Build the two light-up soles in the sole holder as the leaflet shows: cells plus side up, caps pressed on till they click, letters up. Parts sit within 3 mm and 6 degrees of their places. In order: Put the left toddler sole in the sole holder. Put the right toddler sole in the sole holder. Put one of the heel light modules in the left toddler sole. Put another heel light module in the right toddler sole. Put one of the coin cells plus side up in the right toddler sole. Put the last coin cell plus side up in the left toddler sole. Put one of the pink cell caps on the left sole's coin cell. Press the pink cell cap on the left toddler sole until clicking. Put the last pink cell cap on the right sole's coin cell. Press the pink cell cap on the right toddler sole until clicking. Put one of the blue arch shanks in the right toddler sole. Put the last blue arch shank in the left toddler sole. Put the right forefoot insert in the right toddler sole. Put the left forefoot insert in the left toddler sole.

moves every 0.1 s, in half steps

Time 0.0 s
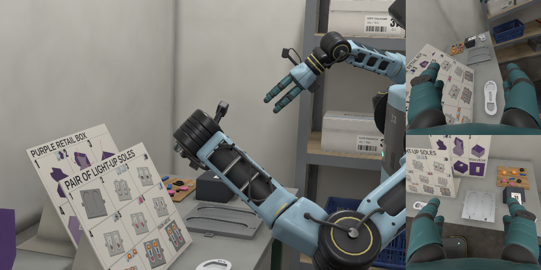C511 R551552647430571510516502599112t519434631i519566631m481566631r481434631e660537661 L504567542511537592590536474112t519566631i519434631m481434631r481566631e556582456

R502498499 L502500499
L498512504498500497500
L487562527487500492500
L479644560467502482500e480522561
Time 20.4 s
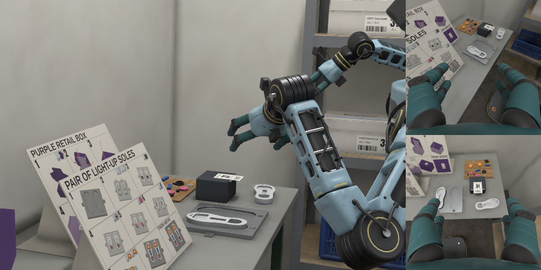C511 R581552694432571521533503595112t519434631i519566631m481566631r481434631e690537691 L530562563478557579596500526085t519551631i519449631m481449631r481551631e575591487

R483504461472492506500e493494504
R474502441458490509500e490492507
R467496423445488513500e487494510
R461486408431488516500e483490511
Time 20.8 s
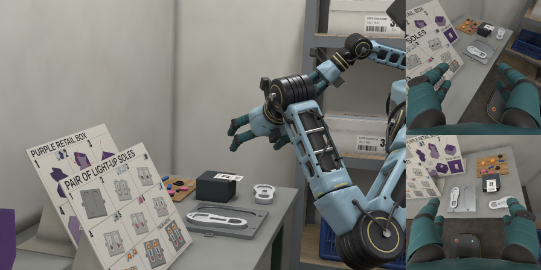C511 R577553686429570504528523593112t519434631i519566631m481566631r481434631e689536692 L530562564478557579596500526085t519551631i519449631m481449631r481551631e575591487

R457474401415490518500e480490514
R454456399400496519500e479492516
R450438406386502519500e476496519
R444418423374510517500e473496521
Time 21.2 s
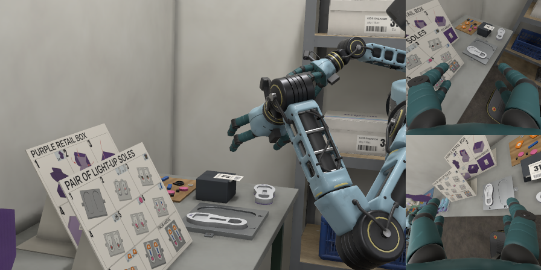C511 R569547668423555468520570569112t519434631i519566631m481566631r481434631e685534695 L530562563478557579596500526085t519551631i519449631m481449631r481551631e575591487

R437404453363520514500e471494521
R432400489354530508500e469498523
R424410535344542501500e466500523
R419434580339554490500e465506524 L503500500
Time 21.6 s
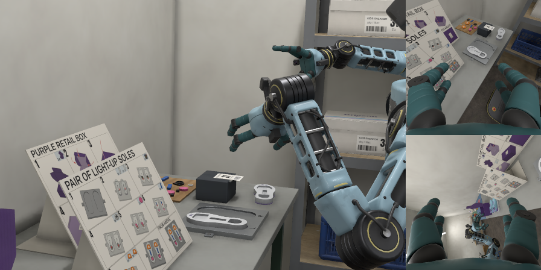C511 R557530663414515450521598494112t519434631i519566631m481566631r481434631e680533698 L530562563478557579596500526085t519551631i519449631m481449631r481551631e575591487

R416474620337564478500e462508524
R422528648337572463500e462512524
R434590659338578451500
R451648656338584436500
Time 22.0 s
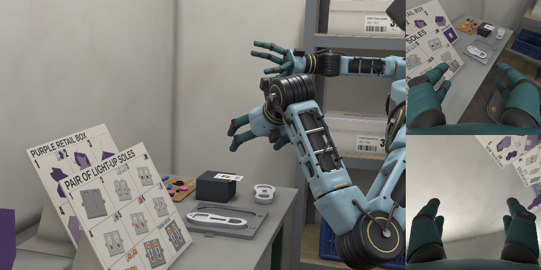C511 R543530685402499482515546412112t519434631i519566631m481566631r481434631e674534702 L530562564478557579596500526085t519551631i519449631m481449631r481551631e575591487

R455660657341590439500
R451626659352596456500
R449590660364602476500
R459580653373608487500e382622532
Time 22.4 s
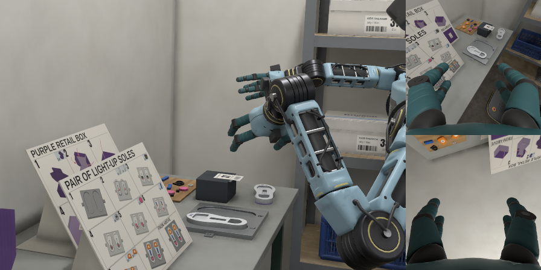C511 R534553713407529522468464412112t519434631i519566631m481566631r481434631e661544709 L530562564478557579596500526085t519551631i519449631m481449631r481551631e575591487

R483602640377612488500e379628515
R510634622384614481500e384628498
R538670593391610469500e392616484
R561690560410586446500e406592478
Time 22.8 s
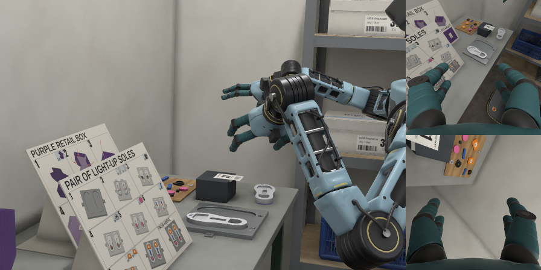C511 R533573736433562542428432486112t519434631i519566631m481566631r481434631e643564710 L530563564478557579596500526085t519551631i519449631m481449631r481551631e575591487

R577684528430548426500e425558480
R582656505447510417500e439526485
R582618491455488423500e450506491
R575584481460478435500e460494495
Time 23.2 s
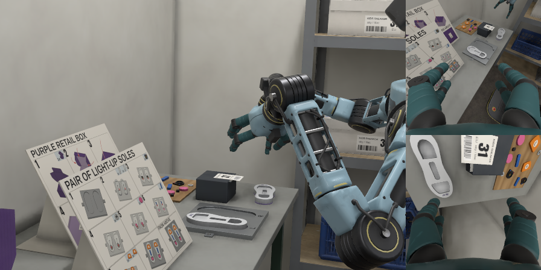C511 R547602739474594523407469519112t519434631i519566631m481566631r481434631e633570707 L530562564478557579596500526085t519551631i519449631m481449631r481551631e575591487

R565558480464478448500
R551538480470482462500
R538524484477486475500
R523512488486492486500
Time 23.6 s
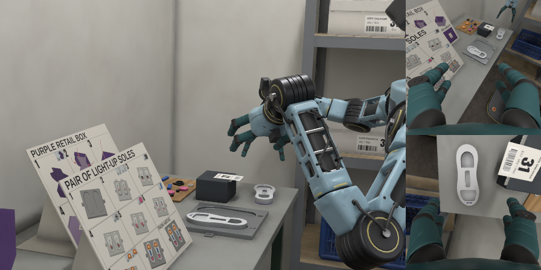C511 R556611736497600503401496511112t519434631i519566631m481566631r481434631e629570707 L530562564478557579596500526085t519551631i519449631m481449631r481551631e575591487

R511504494493496493500
hold
hold
hold
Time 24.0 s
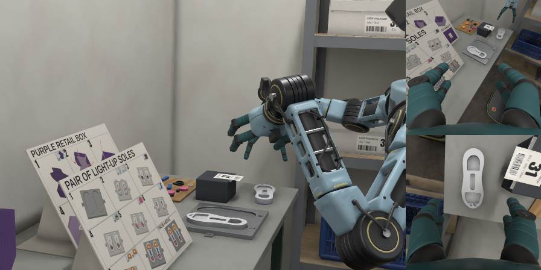C511 R558611735500600500400500509112t519434631i519566631m481566631r481434631e628570707 L530562564478557579596500526085t519551631i519449631m481449631r481551631e575591487

hold
hold
R504496499
R506496497
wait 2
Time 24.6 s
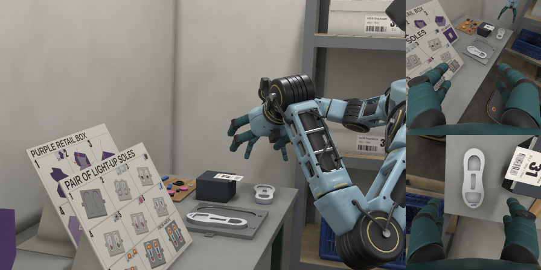C511 R558611735500600500400500509112t519434631i519566631m481566631r481434631e628570707 L530562564478557579596500526085t519551631i519449631m481449631r481551631e575591487

hold
R501512499t500502500i500498500m500498500r500502500
R501530499t500512500i500488500m500488500r500512500
R501556499
R501576499501500499500t500511500i500489500m500489500r500511500
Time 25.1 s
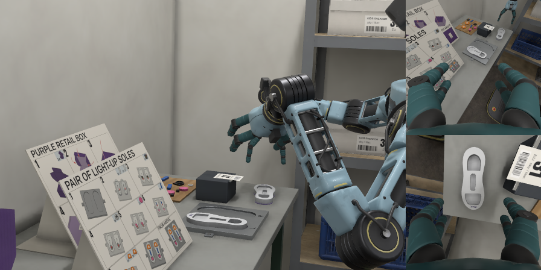C511 R558615735500600500400500509098t519443632i519558632m481558632r481442632e628571706 L530562564478557579596500526085t519551631i519449631m481449631r481551631e575591487

R501586499t500503501i500495501m500495501r500505501
R503588497t500514501i500478501m500478501r500522501
R503572497t500504500i500494501m500494501r500506501
R503554497t500514500i500479500m500479500r500521500
